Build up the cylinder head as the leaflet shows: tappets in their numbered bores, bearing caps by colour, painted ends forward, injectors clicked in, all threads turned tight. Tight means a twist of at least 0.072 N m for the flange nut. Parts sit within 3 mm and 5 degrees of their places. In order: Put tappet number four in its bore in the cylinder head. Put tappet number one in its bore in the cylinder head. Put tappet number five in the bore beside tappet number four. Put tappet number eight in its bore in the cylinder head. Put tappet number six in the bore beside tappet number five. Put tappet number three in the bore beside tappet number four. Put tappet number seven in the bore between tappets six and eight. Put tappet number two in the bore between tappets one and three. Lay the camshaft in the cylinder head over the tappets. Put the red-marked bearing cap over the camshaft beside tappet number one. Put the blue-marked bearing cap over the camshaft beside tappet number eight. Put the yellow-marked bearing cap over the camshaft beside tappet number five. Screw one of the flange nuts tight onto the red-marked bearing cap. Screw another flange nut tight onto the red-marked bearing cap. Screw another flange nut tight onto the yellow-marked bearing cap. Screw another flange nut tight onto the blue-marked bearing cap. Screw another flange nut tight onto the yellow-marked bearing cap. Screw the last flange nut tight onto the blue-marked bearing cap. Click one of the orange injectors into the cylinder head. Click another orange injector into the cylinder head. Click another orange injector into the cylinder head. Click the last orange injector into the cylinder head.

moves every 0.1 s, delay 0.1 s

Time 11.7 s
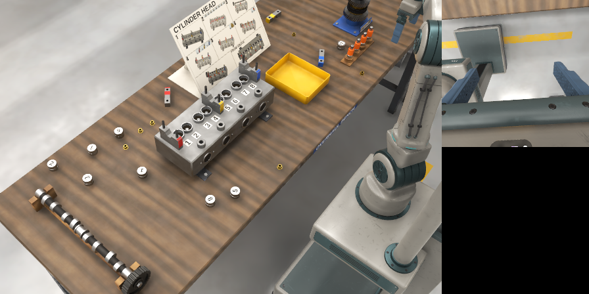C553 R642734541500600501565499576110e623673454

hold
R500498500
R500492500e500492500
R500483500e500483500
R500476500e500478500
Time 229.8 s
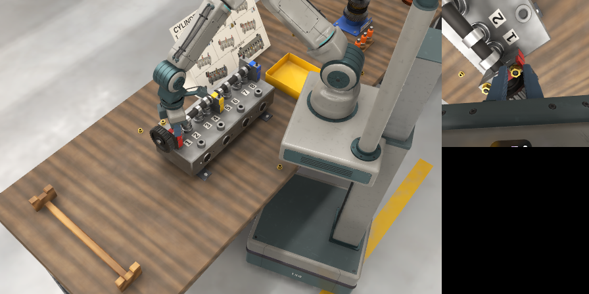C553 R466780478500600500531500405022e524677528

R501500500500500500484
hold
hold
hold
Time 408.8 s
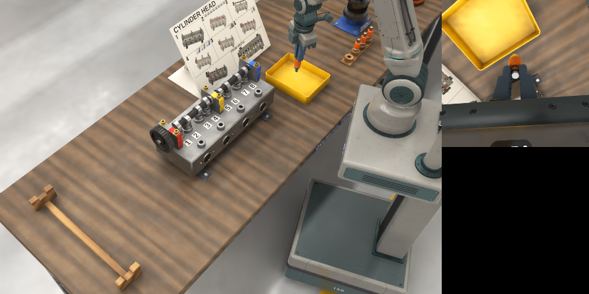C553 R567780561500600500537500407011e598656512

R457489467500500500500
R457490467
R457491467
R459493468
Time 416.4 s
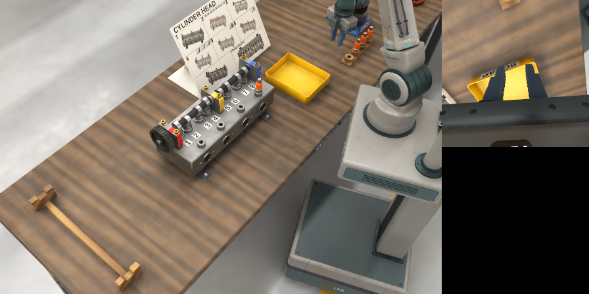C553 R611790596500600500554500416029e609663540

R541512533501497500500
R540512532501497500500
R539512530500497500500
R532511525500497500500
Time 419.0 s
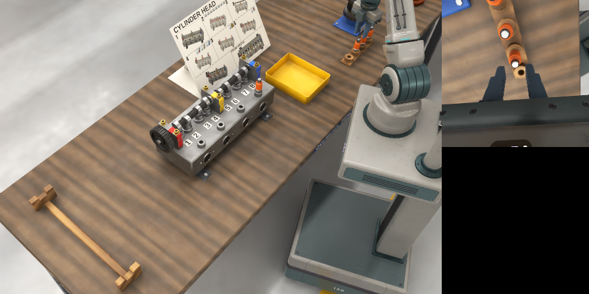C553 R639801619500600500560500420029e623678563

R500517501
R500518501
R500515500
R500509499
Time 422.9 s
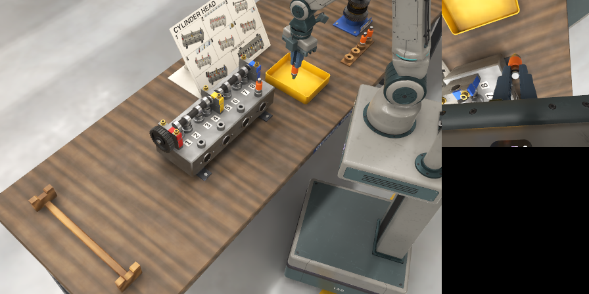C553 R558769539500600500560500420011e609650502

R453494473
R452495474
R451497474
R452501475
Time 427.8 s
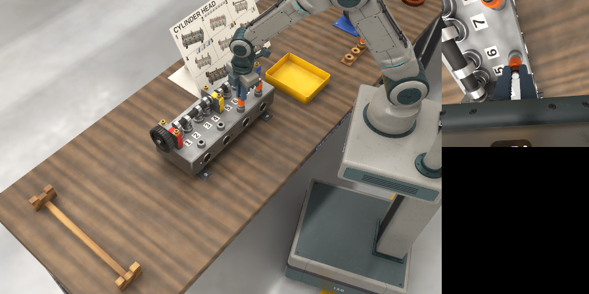C553 R517783517500600500560500420023e579665498

hold
R500497500
R500489501
R501481502
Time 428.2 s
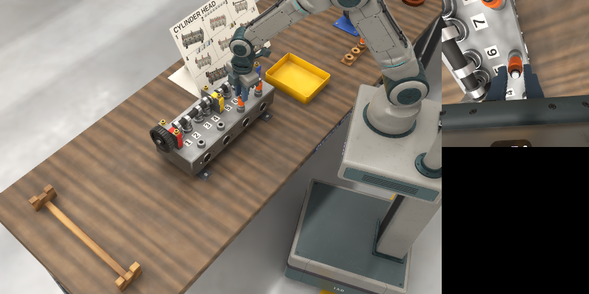C553 R517782517500600500560500420023e580664498

R504476505500499500500
R513479511
R527489523500498500500
R538498532500497500503
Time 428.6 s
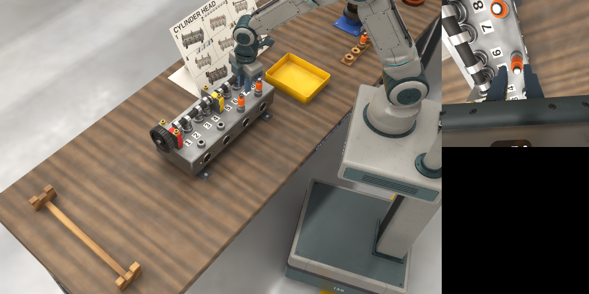C553 R521774520500600500561500421023e585661498

R542502536500497500500
R541504536500498500500
R541506535499498499500
R542507535499497499500
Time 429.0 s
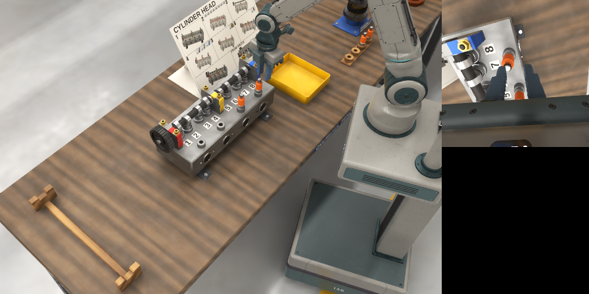C553 R538775535499600500564501423026e594656503

R542507536
R541506535500498500500
R541507535500498500503
R541507535500498500500
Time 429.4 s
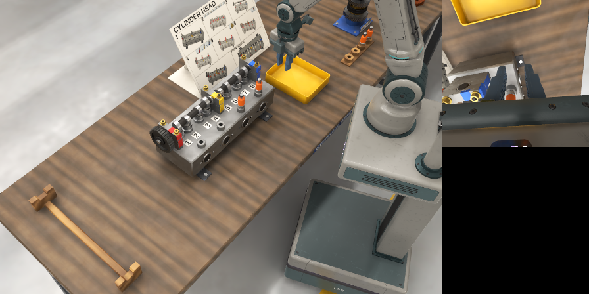C553 R558778552500600499567500426029e601654511

R541508536501498500500
R541508535501498500500
R541508535500498500500
R541508535500498500500
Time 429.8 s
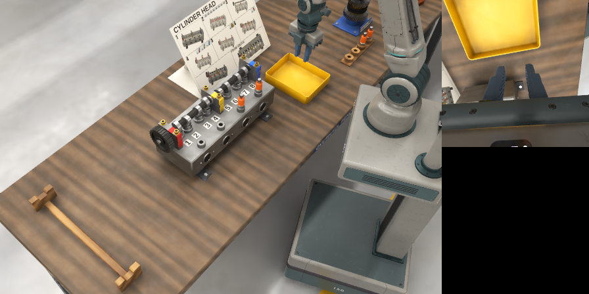C553 R576782567499600500569500428029e605655519

R541508536500498500500
R540508535500498500500
R540509535500498499500
R541510535500498499500
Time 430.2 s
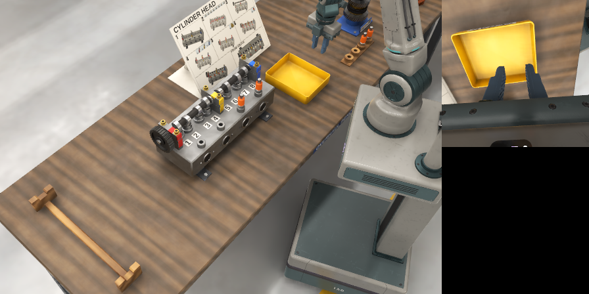C553 R591785580499600500571500430029e607656526

R541509536500498500500
R541509536500498500500e517510529
R541509535501498500500
R541509535501498500500
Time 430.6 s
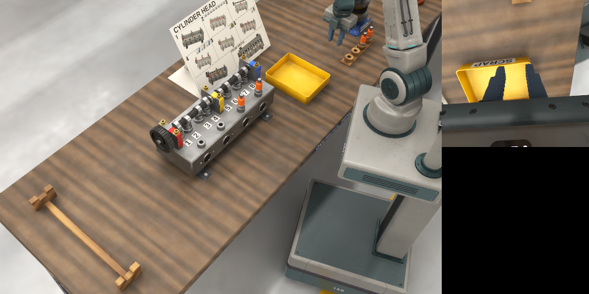C553 R609789595500600499573500432029e612661538

R540509535500498500500
R540510535500497500500
R541511536
R541511535501498500500
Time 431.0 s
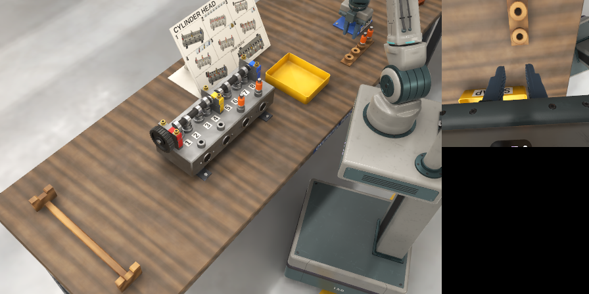C553 R629793611500600500576500435029e622669553

R540511534500498500500
R536511532500497500500
R529511526500497500500
R520510518501498500500
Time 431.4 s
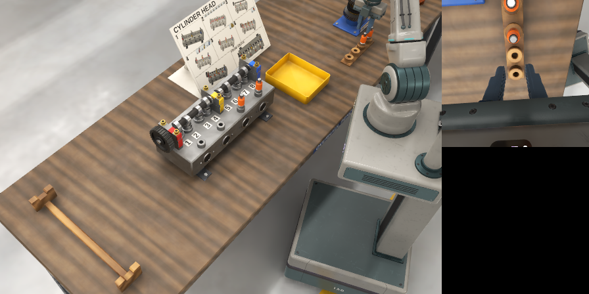C553 R644798624500600499578500438029e630677564

R510509508
R503508502
hold
hold
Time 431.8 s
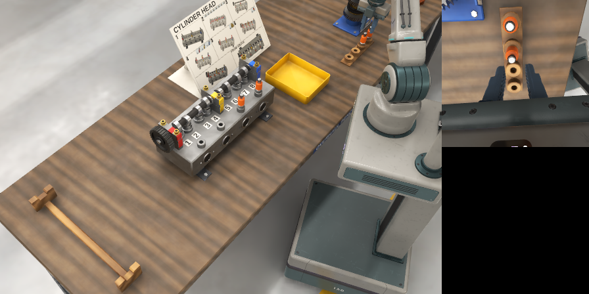C553 R647801626500600500579500439029e632680566

hold
hold
R500497500
R500493501
R500491504
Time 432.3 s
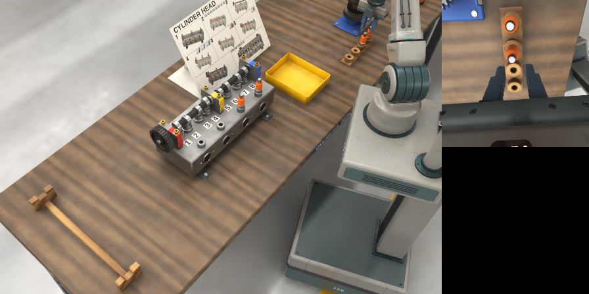C553 R647800626500600500579500438029e632679565

R501492506
R501499506
R501505504
R500508502
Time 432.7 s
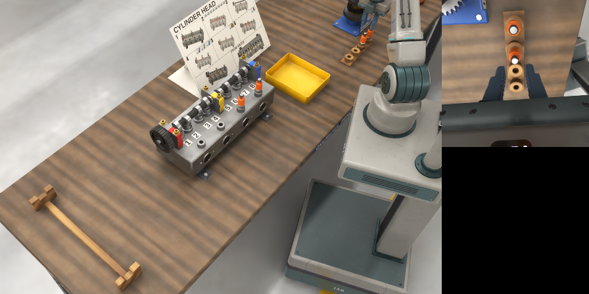C553 R647799628500600500579500438029e632680566

R500506501
R500503500
R500501500
hold
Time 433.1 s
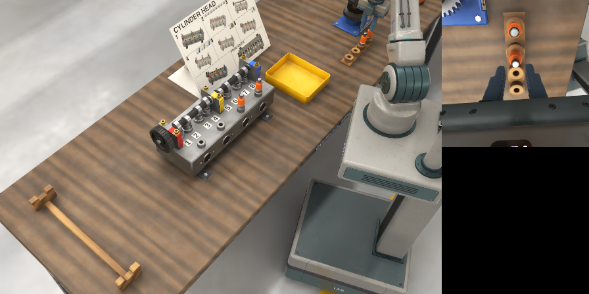C553 R647801629500600500579500438029e632681567

hold
R500505500
R500511500
R500516500
R500518500
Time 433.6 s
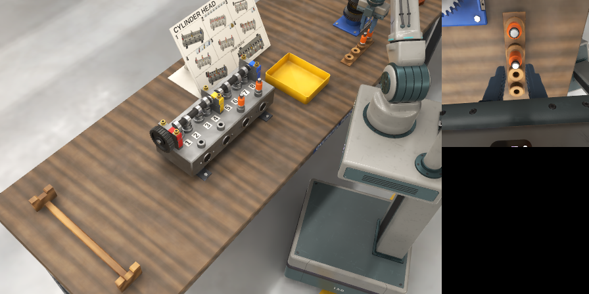C553 R647804629500600500579500438029e632684569

R500514500
R500509500
hold
R500501500
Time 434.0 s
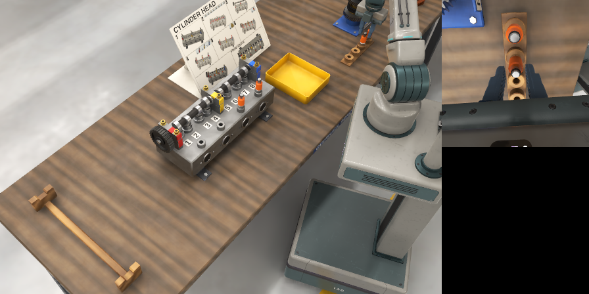C553 R647809629500600500579500438029e632686571

R500500500500500500478
hold
hold
hold
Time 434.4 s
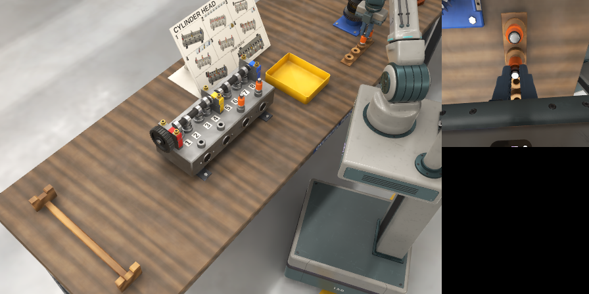C553 R647810629500600500579500438011e632686571

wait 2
R500493500
R499484499
R496475495
R490470490
